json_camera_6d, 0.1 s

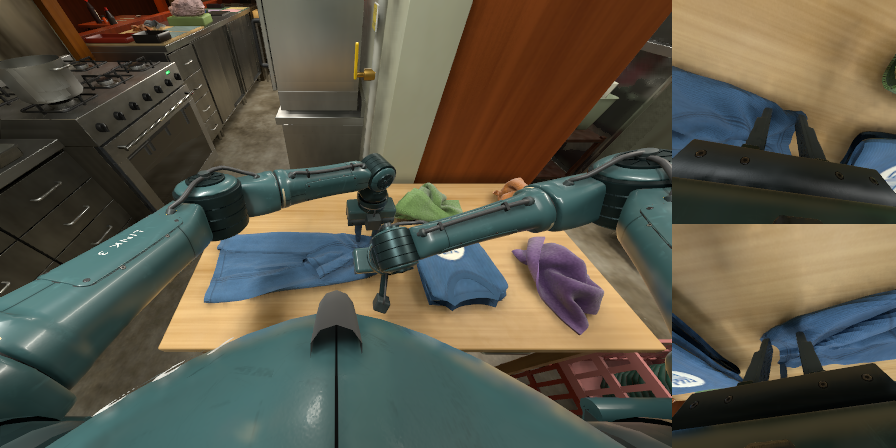R 92 100 547, 0 29 96, -100 9 -2, 34. L 82 33 613, 0 66 75, 100 -7 6, 34. Base. Head 0 49. Camera 1305, 0 -66 -75
{"right": {"position": [0.092, 0.100, 0.547], "rotation": [0.089, 0.954, -0.285, -0.996, 0.086, -0.024], "gripper": 0.034}, "left": {"position": [0.082, 0.033, 0.613], "rotation": [-0.088, -0.748, 0.658, 0.996, -0.065, 0.059], "gripper": 0.034}, "base": [0.000, 0.000, 0.000], "head": [0.001, 0.851]}

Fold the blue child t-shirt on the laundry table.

{"right": {"position": [0.092, 0.101, 0.550], "rotation": [0.089, 0.954, -0.286, -0.996, 0.086, -0.024], "gripper": 0.034}, "left": {"position": [0.082, 0.036, 0.616], "rotation": [-0.088, -0.748, 0.658, 0.996, -0.066, 0.058], "gripper": 0.034}, "base": [0.000, 0.000, 0.000], "head": [0.002, 0.851]}
